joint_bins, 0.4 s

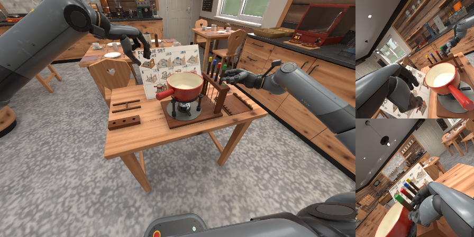R joints 21 77 -8 95 138 -42 30, 628 -297 1020, 7 98 -17, 99 -9 -7, 9, tips 18 34 123, 25 60 124, 6 60 124, -14 42 56. L joints 75 62 -40 104 90 -60 10, 629 60 1125, 21 -26 -94, -61 72 -34, 26, tips 17 -25 123, 25 -68 125, 6 -68 124, -13 -40 67. Torso joints 530. Base. Camera 130 -11 1287, 70 -9 -71, -13 -99 0

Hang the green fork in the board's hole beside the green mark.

127 126 128 128 128 128 126 0 127 128 128 128 128 128 128 128 128 128 128 128 128 128 128 128 128 128 128 69 128 128 128 128 128 128 128 128 128 128 128 128 128 128 128 128
